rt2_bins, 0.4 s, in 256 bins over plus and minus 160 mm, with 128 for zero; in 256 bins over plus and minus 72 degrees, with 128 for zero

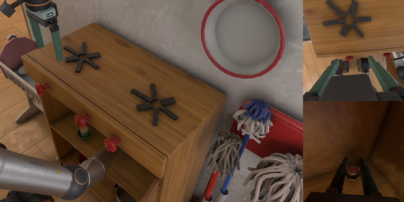R 656 -372 410, 81 -43 -39, -46 -89 1, 30. L 408 -47 794, 0 0 -100, 0 -100 0, 80. Camera 58 -686 1283, 57 42 -71, 64 -77 6

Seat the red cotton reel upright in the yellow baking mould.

0 130 127 121 128 128 128 254 128 128 128 128 128 128 0
